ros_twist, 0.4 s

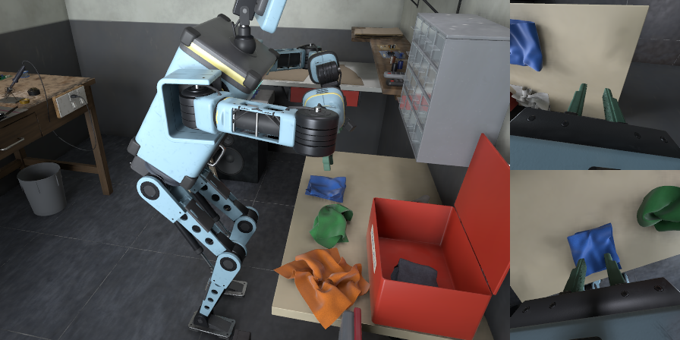R 426 -61 104, 19 -2 -98, -14 -99 0, 34. L 447 178 130, 29 -15 -94, 20 98 -9, 31. Base. Camera 430 -1146 672, -19 85 -49, 97 22 0

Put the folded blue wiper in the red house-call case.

right_twist: {linear: {x: -0.002, y: 0.120, z: -0.079}, angular: {x: -0.12, y: 0.04, z: -0.09}}
right_gripper: {position: 0.034}
left_twist: {linear: {x: 0.025, y: 0.101, z: -0.012}, angular: {x: -0.02, y: -0.06, z: -0.05}}
left_gripper: {position: 0.031}
cmd_vel: {linear: {x: 0.000, y: 0.000}, angular: {z: 0.000}}
